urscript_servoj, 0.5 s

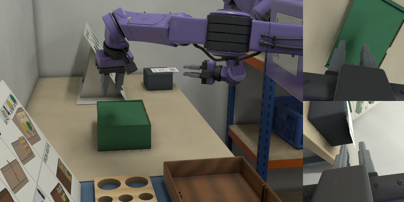R joints 139 61 -51 114 -87 118 -128, 327 -620 76, 91 -41 0, 0 0 100, 22. L joints 97 13 82 65 -51 -76 0, 619 -37 161, 14 -38 -91, -94 -34 0, 30. Torso joints 735. Base. Camera 546 1136 484, -4 -95 -30, -100 4 0
servoj([2.4319, 1.0608, -0.8942, 1.9973, -1.5269, 2.0593, -2.2342]) # right
rq_move(197) # right
servoj([1.6976, 0.2298, 1.4282, 1.1314, -0.8878, -1.3296, 0.0060]) # left
rq_move(173) # left
set_torso([0.735])
set_base([0.000, 0.000, 0.0000])

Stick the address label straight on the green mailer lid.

servoj([2.4006, 1.0526, -0.7846, 1.8990, -1.3925, 1.8893, -2.1244]) # right
set_base([0.000, 0.000, -0.0003])
